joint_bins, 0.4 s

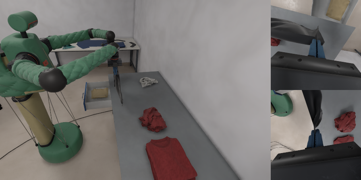R joints 112 54 -102 109 102 -90 144, 740 -275 1258, 2 1 -100, 100 0 2, 2. L joints 96 35 -82 105 96 -99 71, 741 69 1260, 2 0 -100, 0 100 0, 2. Torso joints 782. Base. Camera 655 -1284 1814, 21 78 -58, 97 -22 5

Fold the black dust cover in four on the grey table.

120 128 122 131 104 148 131 0 121 130 120 131 101 144 126 7 131 128 128 128
